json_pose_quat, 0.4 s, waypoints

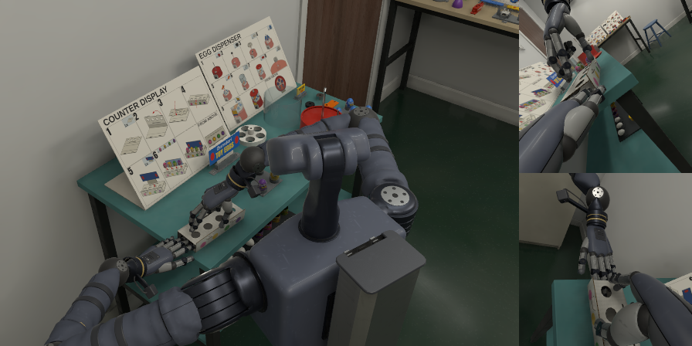R 447 14 860, -5 4 -100, 34 94 2, 65, tips 15 36 124, 23 118 119, 4 114 124, -9 34 65, -20 34 60. L 439 166 753, 11 -32 -94, -30 89 -34, 30, tips 55 -104 74, 27 -143 97, 5 -154 101, -17 -145 97, -40 -123 85. Base. Camera -496 493 1914, 65 -42 -64, -54 -84 1
{"right": {"position": [0.447, 0.014, 0.860], "rotation": [0.028, -0.173, -0.984, -0.014], "gripper": 0.065, "thumb": [0.015, 0.036, 0.124], "index": [0.023, 0.118, 0.119], "middle": [0.004, 0.114, 0.124], "ring": [-0.009, 0.034, 0.065], "little": [-0.020, 0.034, 0.060]}, "left": {"position": [0.439, 0.166, 0.753], "rotation": [0.029, -0.160, 0.972, -0.169], "gripper": 0.030, "thumb": [0.055, -0.104, 0.074], "index": [0.027, -0.143, 0.097], "middle": [0.005, -0.154, 0.101], "ring": [-0.017, -0.145, 0.097], "little": [-0.040, -0.123, 0.085]}, "base": [0.000, 0.000, 0.000]}

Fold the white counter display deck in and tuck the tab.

{"right": {"position": [0.428, 0.018, 0.871], "rotation": [-0.033, -0.295, -0.955, 0.022], "index": [0.023, 0.119, 0.118], "ring": [-0.010, 0.034, 0.065], "little": [-0.019, 0.035, 0.061]}, "left": {"position": [0.434, 0.174, 0.731], "rotation": [0.005, -0.162, 0.979, -0.121], "gripper": 0.015, "index": [0.026, -0.133, 0.107], "middle": [0.004, -0.127, 0.123], "ring": [-0.018, -0.136, 0.107], "little": [-0.041, -0.125, 0.084]}}
